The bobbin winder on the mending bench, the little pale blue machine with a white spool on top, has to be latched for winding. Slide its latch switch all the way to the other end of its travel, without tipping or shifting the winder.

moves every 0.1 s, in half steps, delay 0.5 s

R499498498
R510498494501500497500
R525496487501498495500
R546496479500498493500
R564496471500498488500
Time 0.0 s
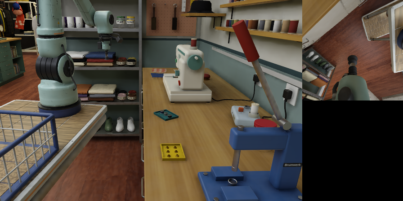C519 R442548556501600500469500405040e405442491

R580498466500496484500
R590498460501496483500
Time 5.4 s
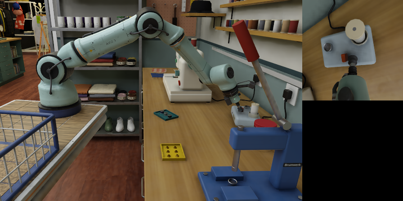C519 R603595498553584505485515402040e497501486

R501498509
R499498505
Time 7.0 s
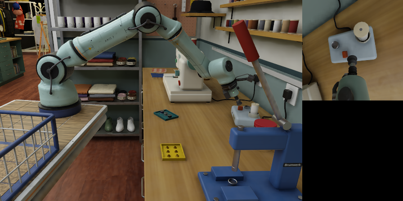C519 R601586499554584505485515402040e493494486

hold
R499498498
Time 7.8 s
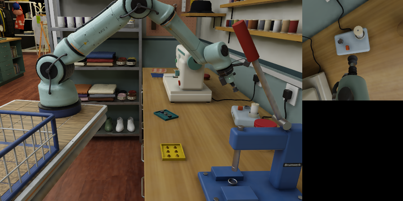C519 R595572498553584505485515402040e486483482

hold
hold
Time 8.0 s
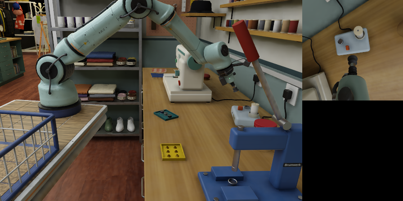C519 R595572498553584505485515402040e486483482

hold
hold
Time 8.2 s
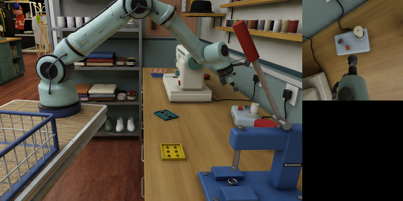C519 R595572498553584505485515402040e486483482

hold
hold
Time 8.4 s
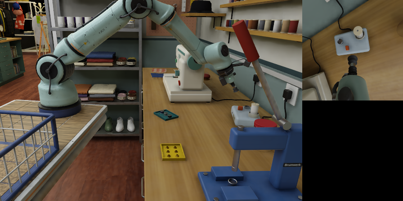C519 R595572498553584505485515402040e486483482

hold
hold
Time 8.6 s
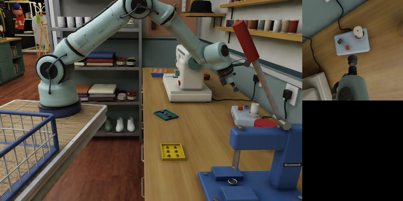C519 R595572498553584505485515402040e486483482

hold
hold
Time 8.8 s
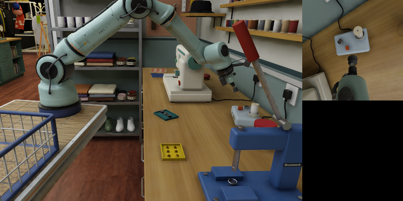C519 R595572498553584505485515402040e486483482

hold
hold
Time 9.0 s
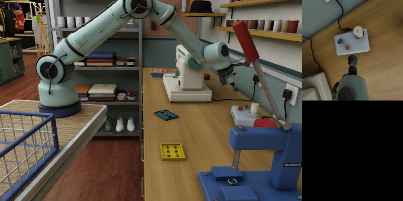C519 R595572498553584505485515402040e486483482

hold
hold
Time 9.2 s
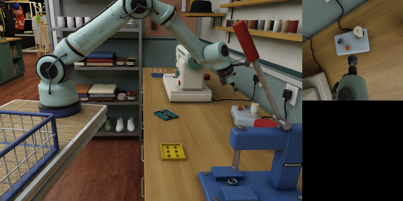C519 R595572498553584505485515402040e486483482

hold
hold
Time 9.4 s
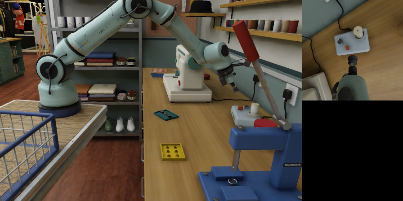C519 R595572498553584505485515402040e486483482

hold
hold
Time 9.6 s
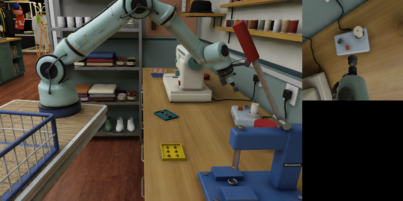C519 R595572498553584505485515402040e486483482

hold
hold
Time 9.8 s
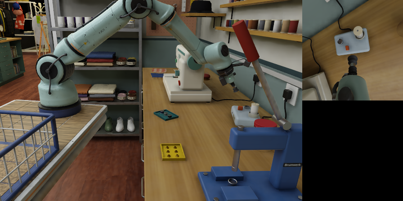C519 R595572498553584505485515402040e486483482

hold
hold
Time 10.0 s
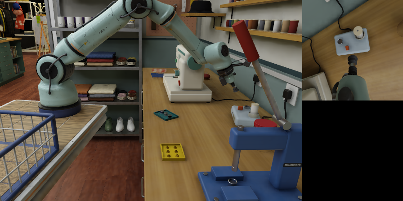C519 R595572498553584505485515402040e486483482

hold
hold
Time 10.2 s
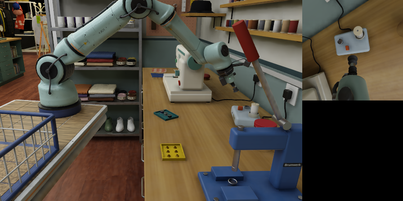C519 R595572498553584505485515402040e486483482

hold
hold
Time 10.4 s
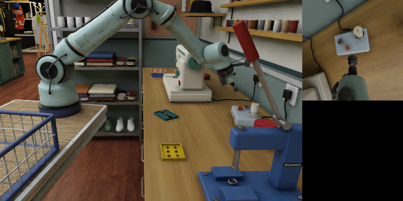C519 R595572498553584505485515402040e486483482

hold
hold
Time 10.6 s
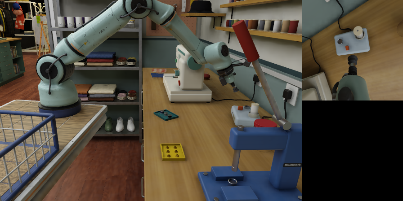C519 R595572498553584505485515402040e486483482

hold
hold
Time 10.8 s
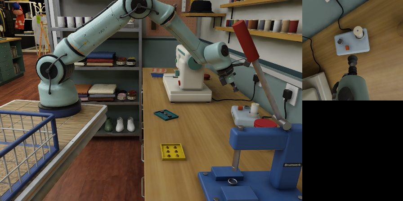C519 R595572498553584505485515402040e486483482

hold
hold
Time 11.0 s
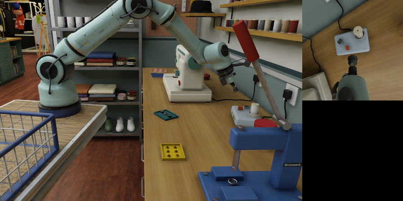C519 R595572498553584505485515402040e486483482

hold
hold
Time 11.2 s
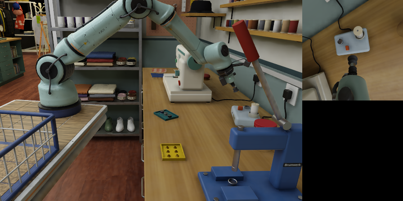C519 R595572498553584505485515402040e486483482

hold
hold
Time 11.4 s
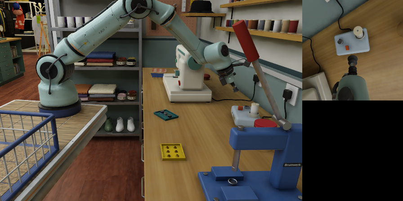C519 R595572498553584505485515402040e486483482

hold
hold
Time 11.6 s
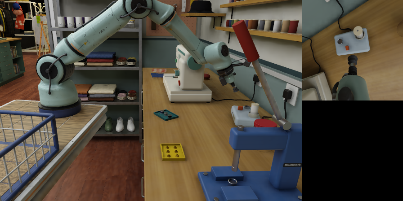C519 R595572498553584505485515402040e486483482

hold
hold
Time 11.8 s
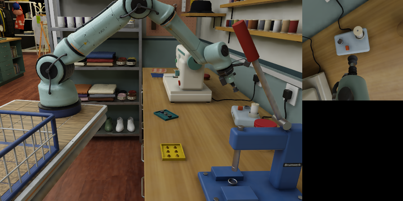C519 R595572498553584505485515402040e486483482

hold
hold
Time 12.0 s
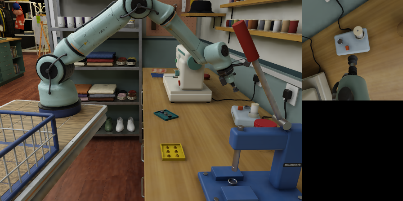C519 R595572498553584505485515402040e486483482

hold
hold
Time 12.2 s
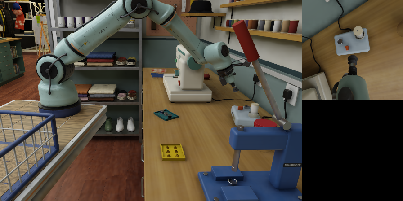C519 R595572498553584505485515402040e486483482

hold
hold
